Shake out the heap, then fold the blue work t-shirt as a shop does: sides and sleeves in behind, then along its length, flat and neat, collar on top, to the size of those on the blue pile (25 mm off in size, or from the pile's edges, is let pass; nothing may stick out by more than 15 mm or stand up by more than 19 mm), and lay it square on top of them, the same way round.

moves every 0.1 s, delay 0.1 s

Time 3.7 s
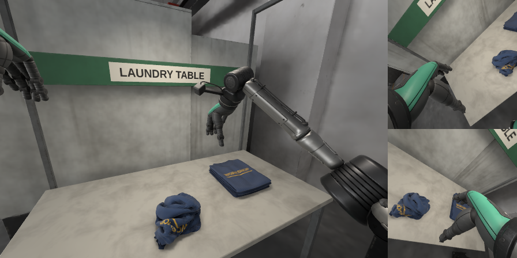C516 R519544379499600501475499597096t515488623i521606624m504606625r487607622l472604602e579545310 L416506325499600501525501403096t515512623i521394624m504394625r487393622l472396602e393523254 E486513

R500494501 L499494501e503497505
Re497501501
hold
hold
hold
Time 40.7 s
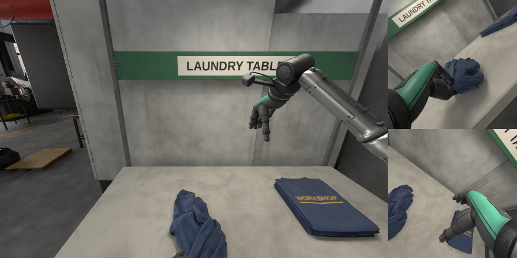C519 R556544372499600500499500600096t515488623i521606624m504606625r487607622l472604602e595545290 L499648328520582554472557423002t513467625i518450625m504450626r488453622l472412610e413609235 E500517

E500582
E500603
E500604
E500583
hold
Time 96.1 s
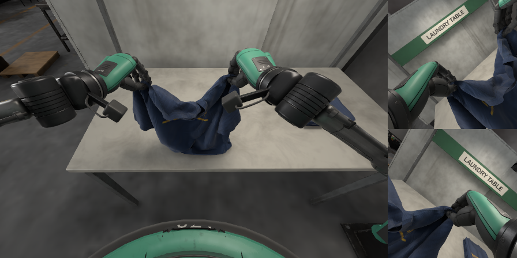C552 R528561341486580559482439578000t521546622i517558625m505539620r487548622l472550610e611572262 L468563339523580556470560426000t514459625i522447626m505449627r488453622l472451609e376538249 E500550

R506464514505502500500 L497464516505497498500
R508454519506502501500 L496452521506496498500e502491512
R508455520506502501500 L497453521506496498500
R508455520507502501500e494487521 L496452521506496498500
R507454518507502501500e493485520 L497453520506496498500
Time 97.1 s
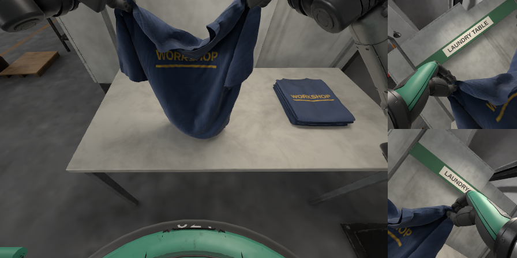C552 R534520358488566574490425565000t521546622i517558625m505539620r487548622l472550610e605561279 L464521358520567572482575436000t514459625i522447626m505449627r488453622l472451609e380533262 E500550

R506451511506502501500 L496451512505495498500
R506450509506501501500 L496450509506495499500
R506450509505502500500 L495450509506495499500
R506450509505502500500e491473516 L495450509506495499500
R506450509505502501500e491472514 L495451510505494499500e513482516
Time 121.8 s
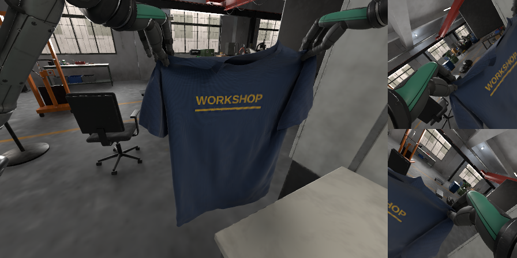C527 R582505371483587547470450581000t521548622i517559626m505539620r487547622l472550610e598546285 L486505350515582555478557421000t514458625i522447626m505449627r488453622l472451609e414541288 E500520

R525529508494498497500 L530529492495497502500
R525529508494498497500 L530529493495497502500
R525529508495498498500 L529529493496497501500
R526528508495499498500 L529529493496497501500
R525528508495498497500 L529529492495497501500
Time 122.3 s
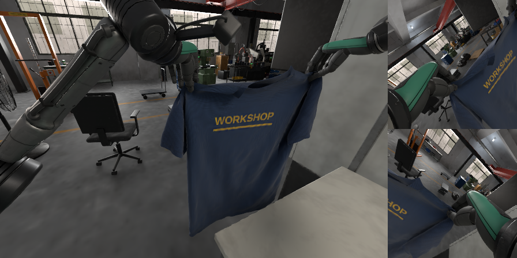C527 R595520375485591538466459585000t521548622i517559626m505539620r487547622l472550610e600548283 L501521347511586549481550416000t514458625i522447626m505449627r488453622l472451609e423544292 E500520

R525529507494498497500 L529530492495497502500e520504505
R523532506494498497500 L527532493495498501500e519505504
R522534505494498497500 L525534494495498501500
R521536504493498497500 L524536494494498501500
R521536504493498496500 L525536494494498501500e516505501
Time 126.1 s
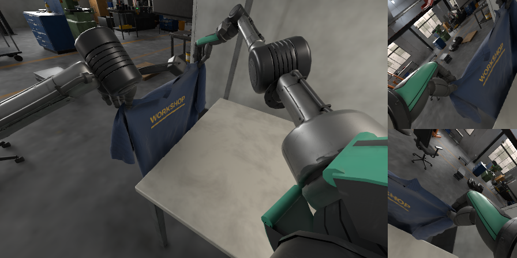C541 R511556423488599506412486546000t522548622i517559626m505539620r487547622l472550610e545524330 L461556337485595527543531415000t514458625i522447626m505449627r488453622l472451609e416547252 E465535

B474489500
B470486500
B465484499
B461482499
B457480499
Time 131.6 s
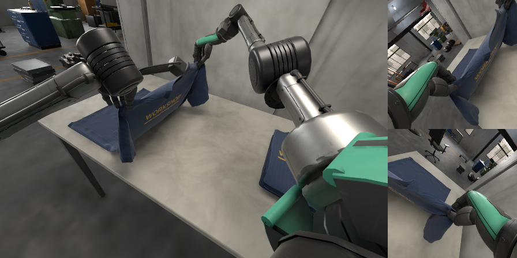C541 R511555423488599507412486546000t522548622i517559626m505539620r487547622l472550610e545524330 L462556338485595527543531415000t514458625i522447626m505449627r488453622l472451609e416547252 E465535

hold
hold
hold
hold
hold
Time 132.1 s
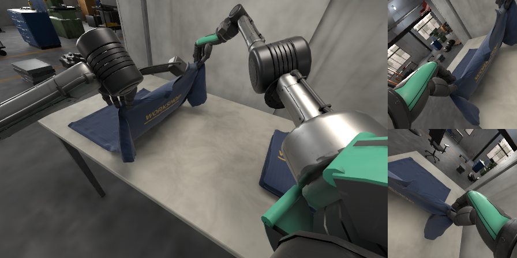C541 R511555423488599507412486546000t522548622i517559626m505539620r487547622l472550610e545524330 L462556338485595527543531415000t514458625i522447626m505449627r488453622l472451609e416547252 E465535

hold
hold
hold
hold
hold
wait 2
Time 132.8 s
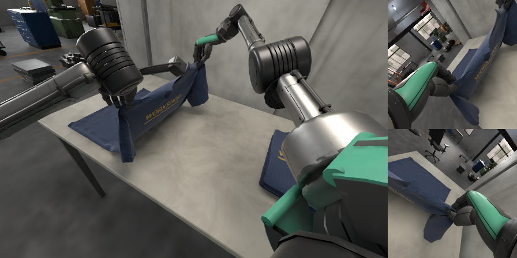C541 R511555423488599507412486546000t522548622i517559626m505539620r487547622l472550610e545524330 L462556338485595527543531415000t514458625i522447626m505449627r488453622l472451609e416547252 E465535

hold
hold
hold
hold
R499502500501501502500e512529503 L504508494500501500500
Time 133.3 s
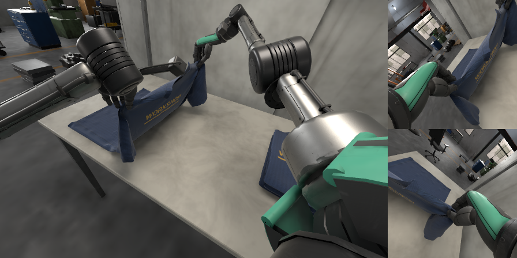C541 R511555423488599507412486546000t522548622i517559626m505539620r487547622l472550610e545524330 L462556338485595527543531415000t514458625i522447626m505449627r488453622l472451609e416547252 E465535

R499504494502501504500e525556503 L509518489500503500500
R500508488502500505500 L513526485500504500500
R501506486503500505500 L514526485500504500500
R500506487503500505500 L514526483500504500500
R499506487503501506500 L514526484500504499500
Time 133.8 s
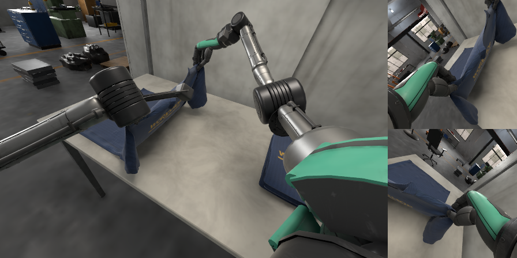C541 R510558419482598511414479546000t522548622i517559626m505539620r487547622l472550610e554544330 L467566332487595528539531413000t514458625i522447626m505449627r488453622l472451609e414552250 E465535

R503507493502501506500 L518526490
R509508501502502506500 L523524499501501500500
R514508507503502505500 L527523505e518506511
R515509509503503505500 L528523506501500501500
R514509509503503505500 L528523506501500501500
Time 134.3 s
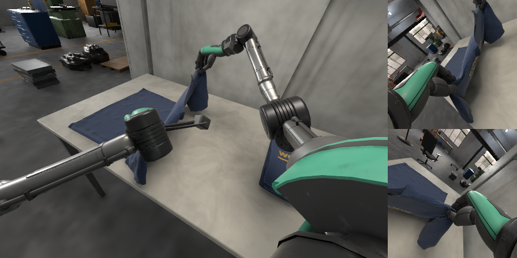C541 R513562419473595516417469547000t522548622i517559626m505539620r487547622l472550610e561554327 L477578331488595530537533413000t514458625i522447626m505449627r488453622l472451609e418558251 E465535

R513509508503503505500 L527522505502500501500
R517513507503502505500 L525520506502500501500
R522518507503502505500 L523517506503500501500
R525522507503502505500 L521516506503501501500
R525523506503502504500 L520515506503501501500e517503506
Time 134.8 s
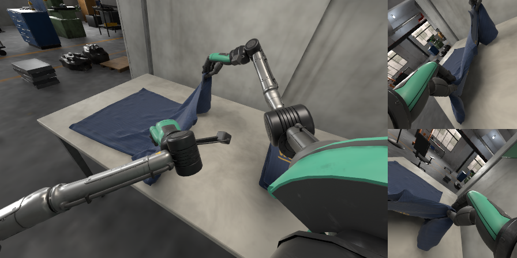C541 R522569424466591521423459549000t522548622i517559626m505539620r487547622l472550610e565558325 L490588334486593534536537414000t514458625i522447626m505449627r488453622l472451609e429562256 E465535

R525523506503502504500 L520515506503500501500e518502506
R525522505503501504500 L520515506503500501500
R524523499 L517516500502500501500
R521525491501500502500 L512516493502500501500e510512497
R519526486501499501500 L509515487e507519493
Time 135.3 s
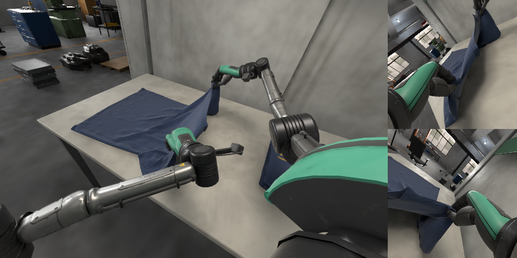C541 R533581425461588526426453548000t522548622i517559626m505539620r487547622l472550610e569562322 L499597336484591538535541416000t514458625i522447626m505449627r488453622l472451609e438564258 E465535

R519526484 L508515486e507523490
R519527483501498501500 L509515486501500500500e508525488
R519527483 L509515487501500501500e508524487
R518528483500498501500 L509516486501500501500e509523487
R518527483 L508516486501500501500e508522486
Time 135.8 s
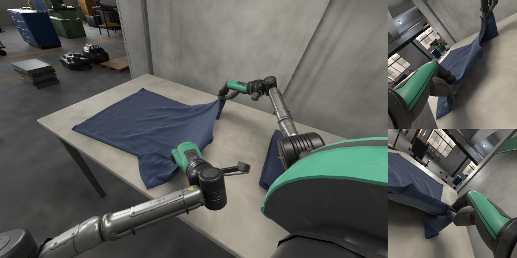C541 R543594418458587527426450546000t522548622i517559626m505539620r487547622l472550610e576571315 L503604330483590540535543417000t514458625i522447626m505449627r488453622l472451609e442575253 E465535

R517527483500498501500 L507515486502500501500e508522485
R516526482501498501500 L506514486e507521483
R515526482501498502500 L506514486e507521483
R515526481 L506513486502500500500e507519482
R515528481500498501500 L505514486502500501500e507519481
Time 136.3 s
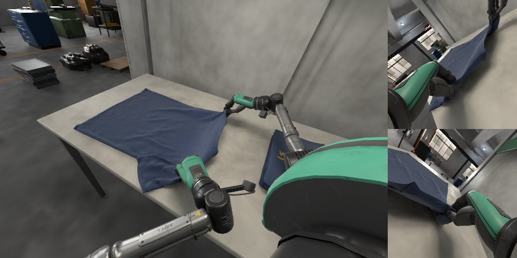C541 R552607410455585527426448543000t522548622i517559626m505539620r487547622l472550610e581578308 L507612323483589542534545418000t514458625i522447626m505449627r488453622l472451609e446586246 E465535

R514526482500498501500 L505513486e507518481
R510518487 L504510490e505513486
R504508494500499501500 L502504495501500500500
R500501499
hold
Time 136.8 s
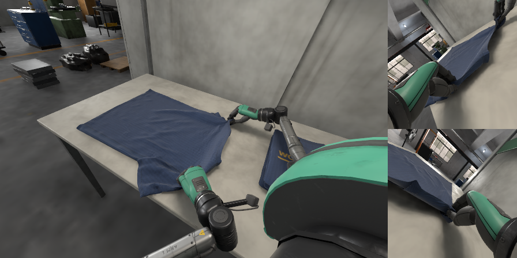C541 R557616404453584526426446541000t522548622i517559626m505539620r487547622l472550610e582582303 L508616319482588544534547419000t514458625i522447626m505449627r488453622l472451609e449593239 E465535

hold
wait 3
E500508
E500522
E500532
E500528
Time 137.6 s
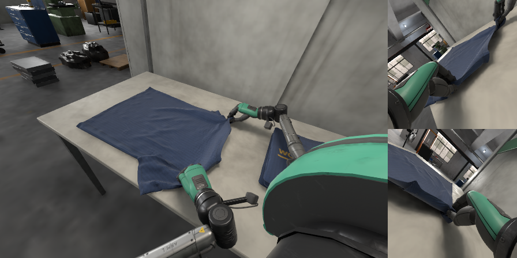C542 R556616404453585526426447541000t522548622i517559626m505539620r487547622l472550610e582581303 L508616319482588544534547419000t514458625i522447626m505449627r488453622l472451609e449592239 E465536

hold
hold
hold
hold
hold
hold
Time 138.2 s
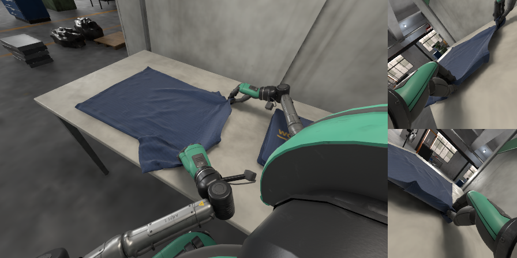C548 R556614405453585526426447541000t522548622i517559626m505539620r487547622l472550610e582579304 L508614320482588544534547419000t514458625i522447626m505449627r488453622l472451609e449590240 E465542

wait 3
R500501500t498525485i503480491r500501500 L500502500t506463480i497522490m500513493l500499500
Rt496511493i503489495m499510503r500508501l499506500 L500503500t503479490i498510495m500503496r499492501l499493501e502504495
R500501500t493487501i501504499m500523505r500516501l498518501 Lt501505498i499490500m498485500r499482501l499482501e503505494
Rt491474504i499511500m499526505r499522500l499520500 Lt500520500i499489499m498484499r500478500l500480501
Rt493471504i500513500m499525502r501517500l501517499 Lt500524501i499484499m499486499r501486499l501487500
Rt497481502i500511500m498519500r501510499 Lt500518501i500487499m499490499r501491499l501493499
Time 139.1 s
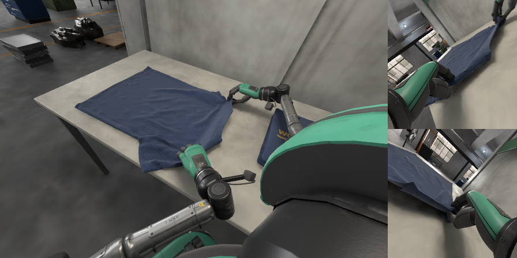C548 R556614405453585526426447542008t517538622i521564625m505558624r487562623l470565610e582579305 L508615320482588544534547419009t515462623i521439626m505438626r487437623l471435610e450592238 E465542

Rt499494500i500507500m499514500l501505499 Lt500506500i500493500l501494499
Ri500501500m500503501l501502500
Ri500498500m501497501 Lt500499500
Ri500497500m500495500 Li500501500
Ri500498500m500497500
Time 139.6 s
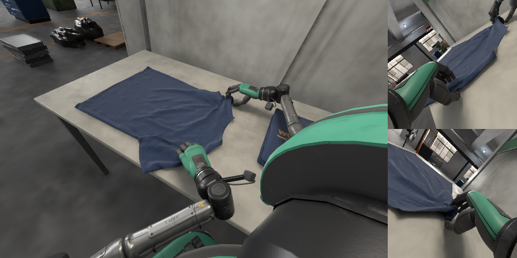C548 R556614405453585526426447541039t515521624i521574625m504575625r488572622l472575609e582579305 L508615320482588544534547419037t515479624i521427625m504428625r488428622l473425609e450592238 E465542

hold
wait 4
R507494495 L504494492e504505494
R515489491 L507487485e509509488
R520485488 L509484481e511511485
R519486489 L508487485e509507490
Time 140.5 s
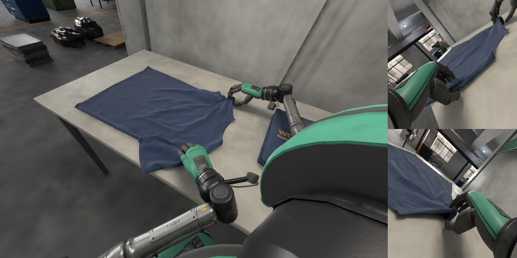C548 R559612403454585526426447542036t515521624i521572625m504572625r488572622l473574609e584579303 L510612317482588543534547419036t515479624i521428625m504428625r488428622l473425609e451593236 E465542

R512491493 L504493492
hold
hold
hold
hold
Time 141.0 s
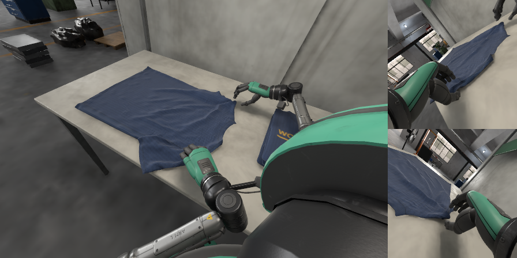C548 R564609401453585526426447542036t515521624i521572625m504572625r488572622l473574609e587579300 L512609314482588544534547419036t515479624i521428625m504428625r488428622l473425609e453595234 E465542

R500499499
hold
hold
R497486498499502498500 L487488503498500499500
R494473496498504496500 L474477506496500499500
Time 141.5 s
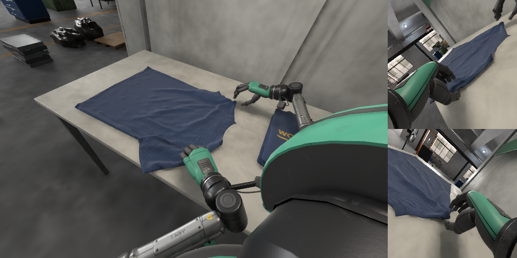C548 R564609400454585526426447542036t515521624i521572625m504572625r488572622l473574609e587579300 L511609314482588543534547419036t515479624i521428625m504428625r488428622l473425609e453595234 E465542

R492464494498505495500 L465470507495500498500e475493506
R490465493497505495500 L463471507495500498500e468486513
R484471494497505495500 L457473504495499498500e462483511
R477477494496506495500 L452477500495498498500e463487501
R472481493496506496500 L448479496495497498500e463489495
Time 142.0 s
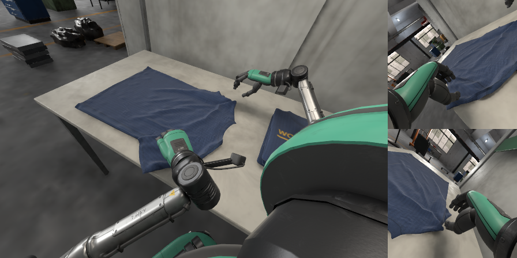C548 R559593398464590525426456550036t515521624i521572625m504572625r488572622l473574609e593579295 L493595316485592536536539415036t515479624i521428625m504428625r488428622l473425609e440590237 E465542

R471481492496505496500 L448480495495497498500e465490492
R471482493496505495500 L448479496495497498500e469491491
R472482493496505495500 L448479497494497498500e473492489
R472482493496506495500 L448479496494496498500e475492488
R472482493496506496500 L448479496494496498500e476491488
